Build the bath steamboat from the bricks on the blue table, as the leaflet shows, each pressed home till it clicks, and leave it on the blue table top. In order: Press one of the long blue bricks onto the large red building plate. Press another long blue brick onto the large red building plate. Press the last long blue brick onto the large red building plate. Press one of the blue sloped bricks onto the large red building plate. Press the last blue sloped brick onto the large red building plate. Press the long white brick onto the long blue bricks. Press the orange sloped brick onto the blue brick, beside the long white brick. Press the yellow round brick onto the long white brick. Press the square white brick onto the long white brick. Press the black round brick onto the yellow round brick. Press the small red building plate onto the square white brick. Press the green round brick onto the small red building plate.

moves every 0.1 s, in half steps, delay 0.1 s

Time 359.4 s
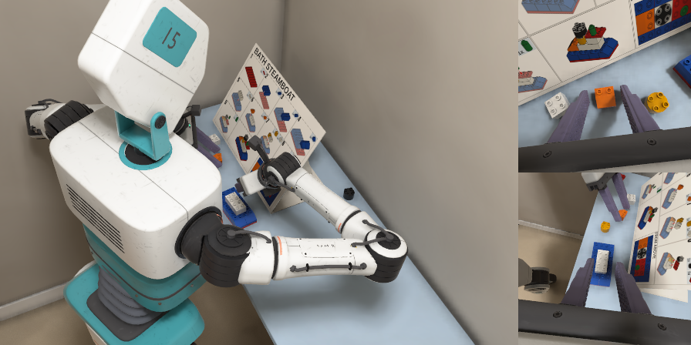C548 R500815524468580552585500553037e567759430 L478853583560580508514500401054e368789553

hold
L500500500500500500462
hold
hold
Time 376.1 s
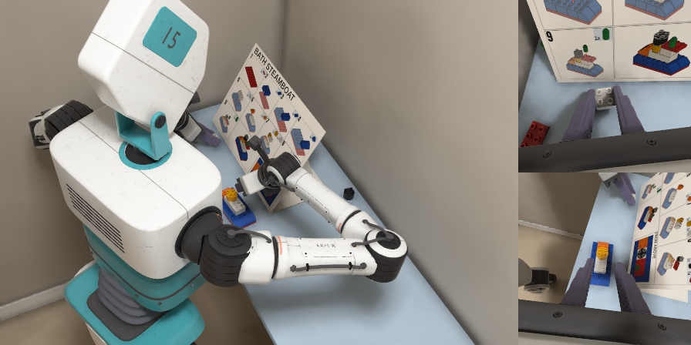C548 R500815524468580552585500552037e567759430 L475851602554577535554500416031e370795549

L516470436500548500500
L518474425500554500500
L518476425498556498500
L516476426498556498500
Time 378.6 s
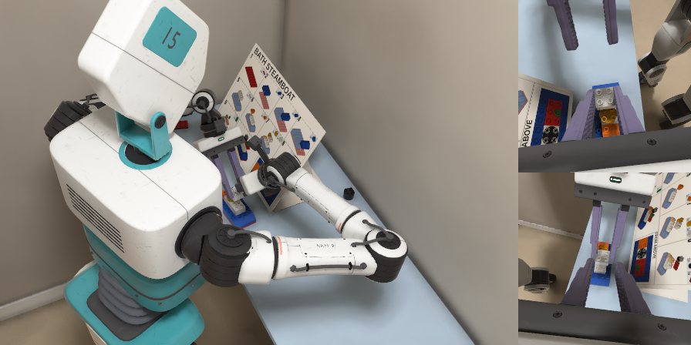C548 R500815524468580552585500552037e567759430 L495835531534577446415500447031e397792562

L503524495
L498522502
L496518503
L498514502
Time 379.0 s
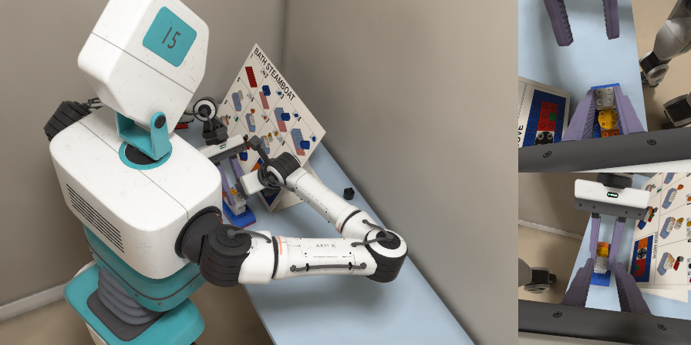C548 R500815524468580552585500552037e567759430 L495840529534577446415500447031e397794561

L500512502
L498512500
L498514500500500502500
L496520499
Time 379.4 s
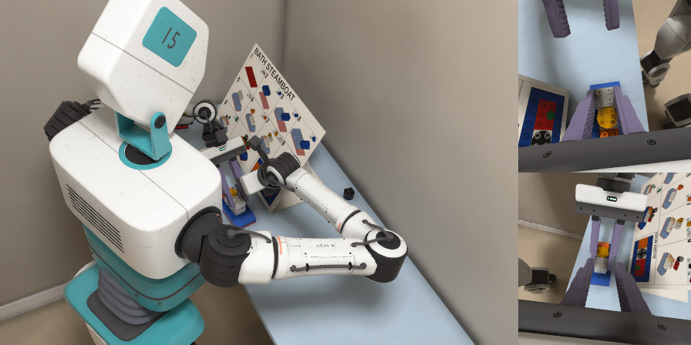C548 R500815524468579552585500552037e567759430 L495842530535577446415501447031e397794560

L494522499501500504500
L494520499
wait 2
L496512501500500502510
L498506500500500500506
L500504500
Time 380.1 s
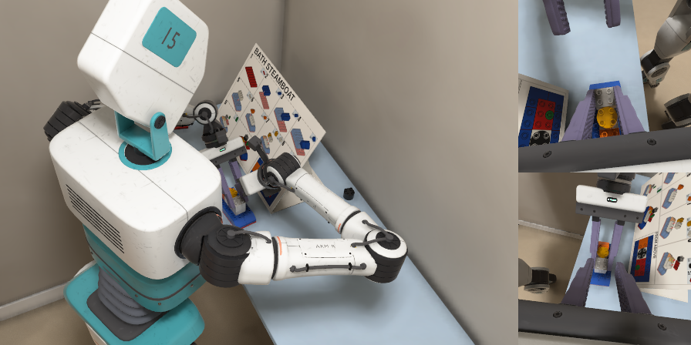C548 R500816524468579552585500552037e567759430 L495843530534577446415500447031e397795560

hold
hold
hold
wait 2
R526508509500504500510 L500472500
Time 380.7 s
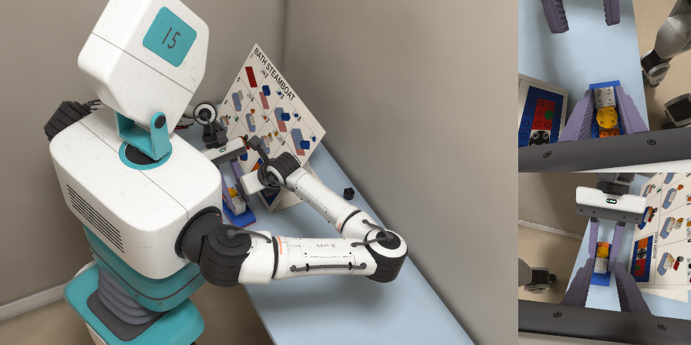C548 R500815524468580552585500552037e567759430 L495843530534577446415500447037e397795560

R559518519502510500500 L497444505e500488510
R583528521509518504500 L486430525
R601536517516526507500 L472426546
R611540513522532508500 L461428560
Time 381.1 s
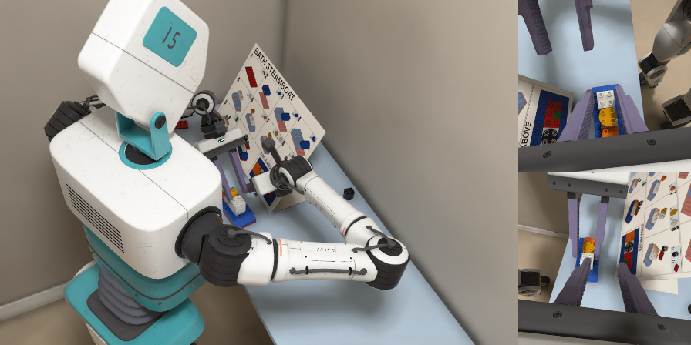C548 R511819527472578556589499546047e567760424 L494833532534577446415501447037e396792562

R612540513524536508500 L454434568
R614538519517540505500e490528457 L454438570
R615538529508542500500e490530490 L460444567
R613538539498546498500e490534522 L469456553
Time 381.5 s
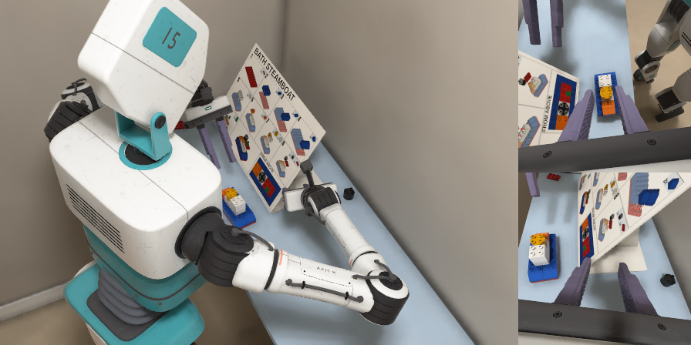C548 R536828531485567573598499520047e566767411 L484818547535577446415501447037e389783567

R608540544488546500500e491530551 L478470535
R602540546482544501500e493522569 L489486516
R593542541482538501500e492516573
R573534529486526503500 L500500500
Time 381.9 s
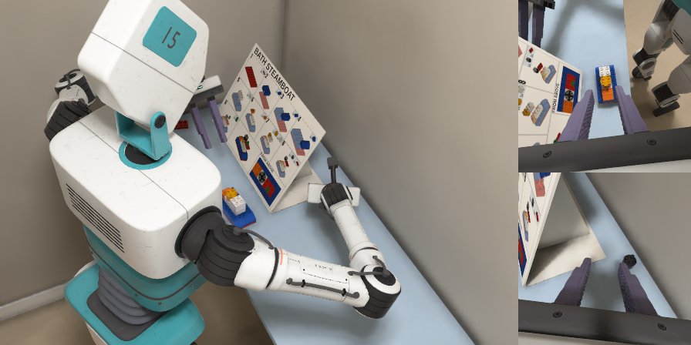C548 R560837539509572569599500487047e564773420 L479811555534577446415500447037e387778569

R550524517492516502500 L500500500
R526512507
hold
hold
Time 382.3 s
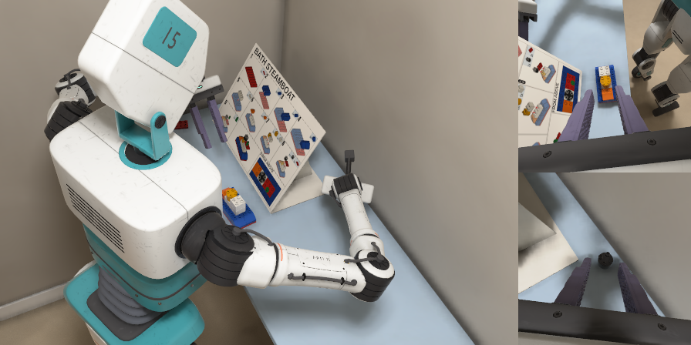C548 R572843544517576562596500474047e563774428 L479811555534577446415500447037e387778569

hold
R505516513
R509534527
R508540533
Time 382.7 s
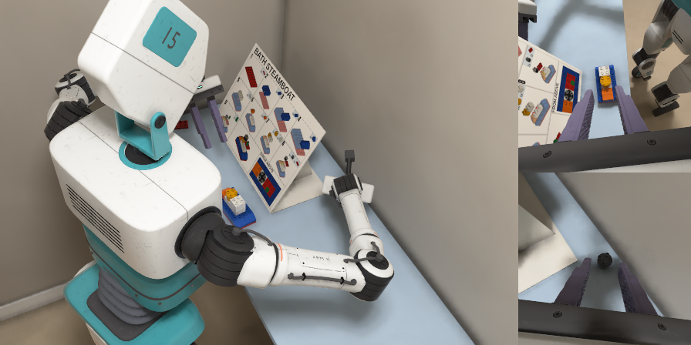C548 R573844545517576562596500474047e562775430 L479811555534577446415500447037e387778569

R508536531
R506528523
R505520515
R502510508
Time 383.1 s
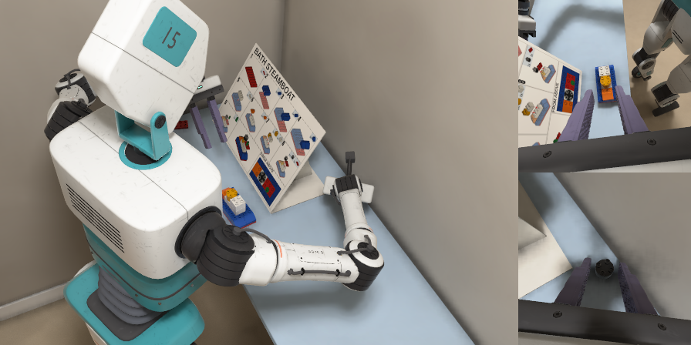C548 R574852551517576562597500474047e559778437 L479811555534577446415500447037e387778569

R500504502
hold
R500500500500500500460
R500500500500500500460
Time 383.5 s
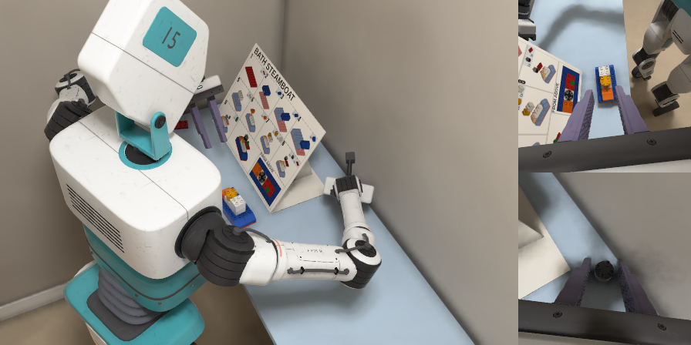C548 R575853552517576562597500474047e558779439 L479811555534577446415500447037e387778569

R500500500500500500460
R500500500500500500465
hold
hold
R488478488498500500500
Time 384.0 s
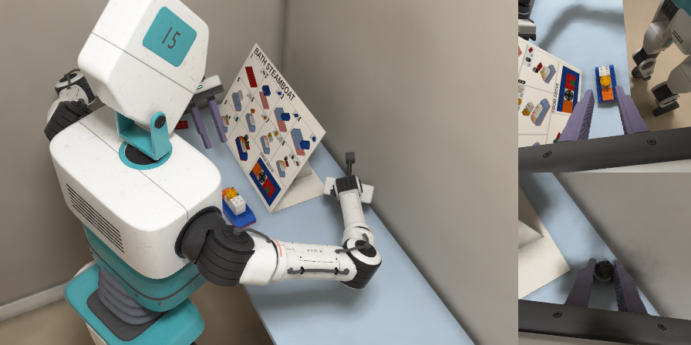C548 R575854552517576562597500474031e558779439 L479811555534577446415500447037e387778569

R470456473498498500500
R444450450498494500500
R422454432498490502500e522480433
R407456430498490502500e517482438
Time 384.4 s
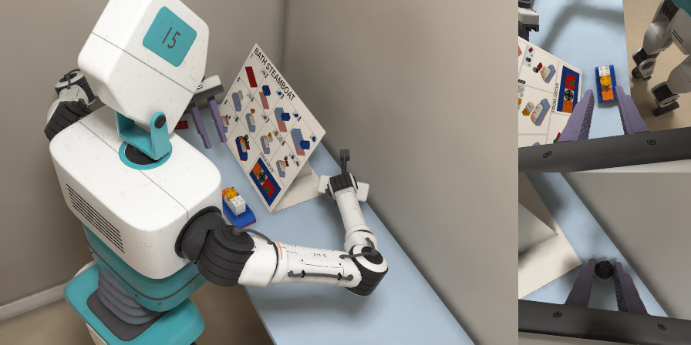C548 R568846546516577562597499476031e561776431 L479811555534577446415500447037e387778569

R397458440498488500500e510488455
R387462454496488501500
R382466468496486503500
R378468479498486502500
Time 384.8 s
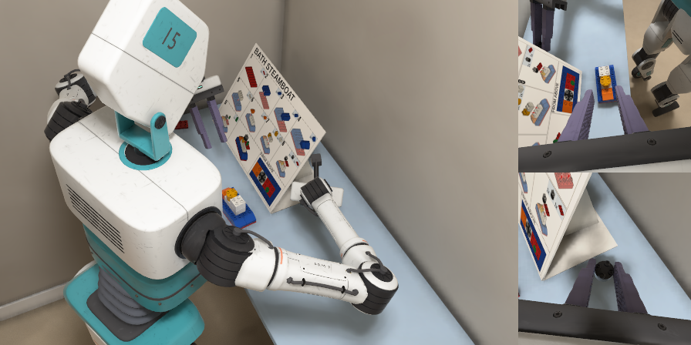C548 R545836533511578562599499484031e563774421 L479811555534577446415500447037e387778569

R375468485500486500500
R374470490502486500500e486516545
R375474493502486502500e482518556
R377478497502486502500
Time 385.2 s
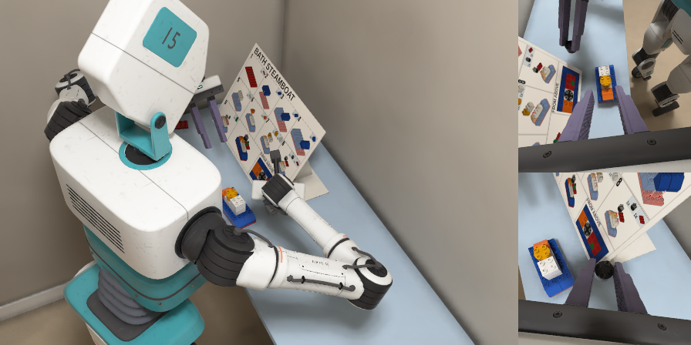C548 R518829529504578563600499494031e561777427 L479811555534577446415500447037e387778569

R384486502502486500500
R410498509502490500500
R441510513500494502500
R471510510
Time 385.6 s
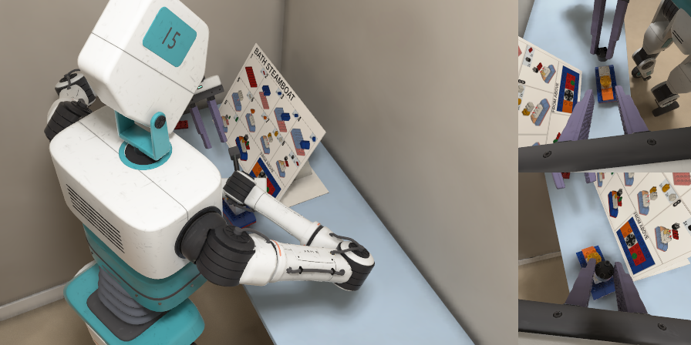C548 R494826530498577564600499503031e554784441 L479811555534577446415500447037e387778569

R493504503
hold
hold
R499512518
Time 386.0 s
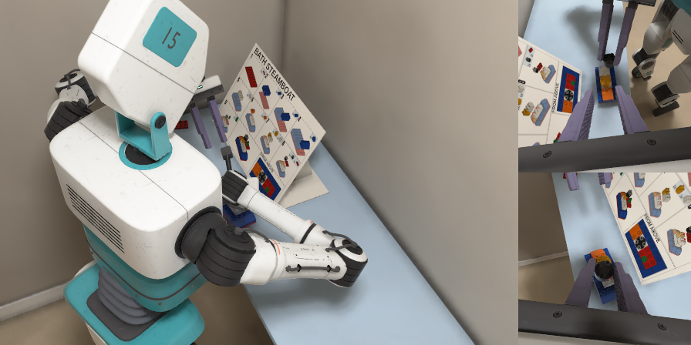C548 R490827531497577564600500505031e552785444 L479811555534577446415500447037e387778569

R499522537
R498526541
R499528535e489504518
R499526518e493504507
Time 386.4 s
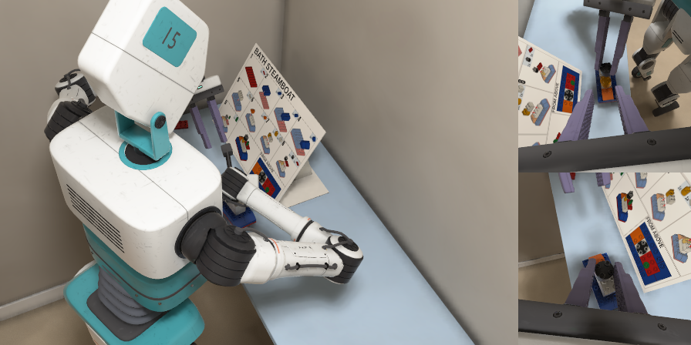C548 R490831537497577564600500504031e550787447 L479811555534577446415500447037e387778569

R501520506
R500514500
R500512498
R500514498
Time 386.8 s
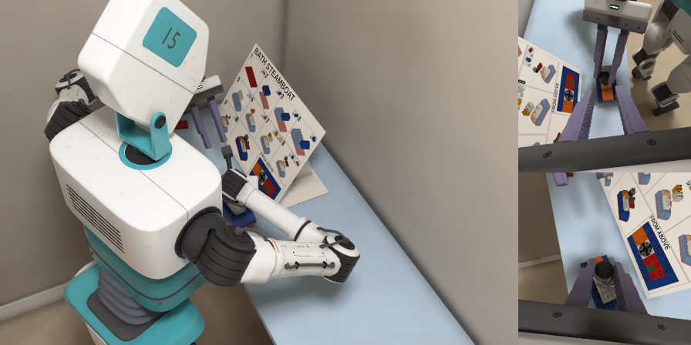C548 R490836540497577564600500505031e549788447 L479811555534577446415500447037e387778569

R502516498498502498500
R501522496
R503524493494500499500
R503522493
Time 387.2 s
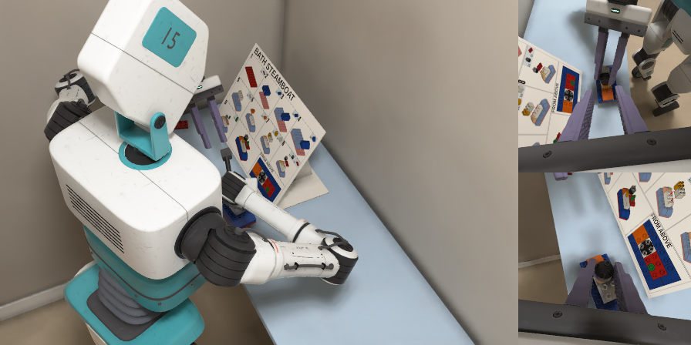C548 R490838540498576565600500504031e548789447 L479811555534577446415500447037e387778569

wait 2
R502514498496500501510
R500506500500500500506
R500504500
hold
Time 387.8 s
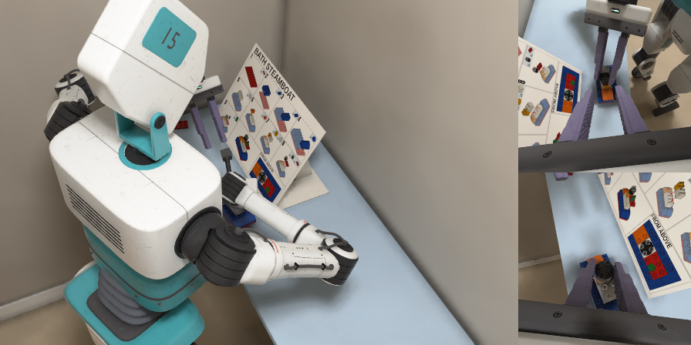C548 R490838540498576565600500504031e548789447 L479811555534577446415500447037e387778569

hold
hold
hold
hold
R500470500 L500494508500486500533
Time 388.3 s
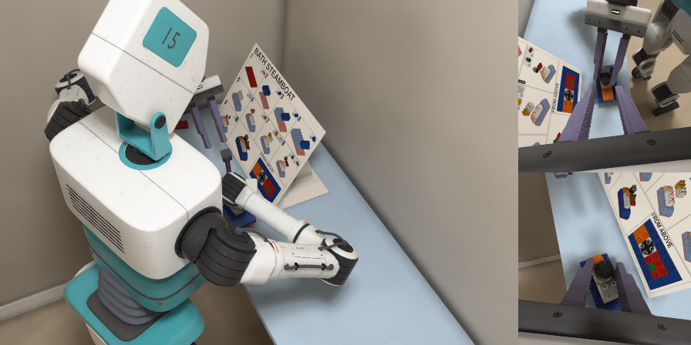C548 R490838540498576565600500504037e548789447 L479811555534577446415500447037e387778569

R504440497 L501486516502470502500
R526430485e531460494 L501476526503458504500
R555436469e548452464 L505470536505448505500
R581456456498500502500e555454426 L508466539505446507500
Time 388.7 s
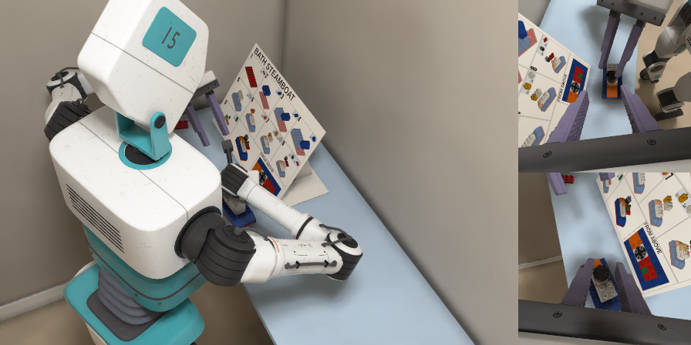C548 R492828538498576565600500504037e552784447 L479808559543578455428500431066e381776568

R594478447e552458400 L506462542503446507500
R601490444e542458388 L506462542504444509500
R601494444500502500500e531454386 L504466542504444509500
R597498445 L502474540502446510500
